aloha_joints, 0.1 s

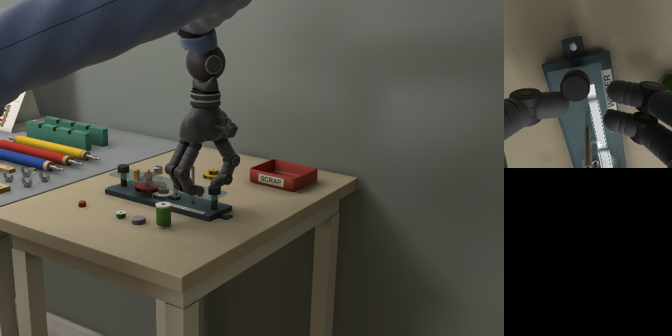R joints 122 39 -122 115 -71 18 -12, 700 -223 51, 0 0 -100, -99 11 0, 32, tips 0 -29 159, 15 26 160, -15 26 160. Torso joints 548. Base. Camera -245 -1187 506, 72 63 -29, 67 -74 2
[2.138, 0.686, -2.128, 2.000, -1.233, 0.316, -0.216, 0.21, 0.000, -0.029, 0.159, 0.015, 0.026, 0.160, -0.015, 0.026, 0.160, 0.548, 0.000, 0.000, 0.000]

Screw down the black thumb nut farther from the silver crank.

[2.139, 0.702, -2.135, 1.989, -1.240, 0.315, -0.239, 0.21, 0.000, -0.029, 0.158, 0.015, 0.026, 0.160, -0.015, 0.026, 0.160, 0.548, 0.000, 0.000, 0.000]
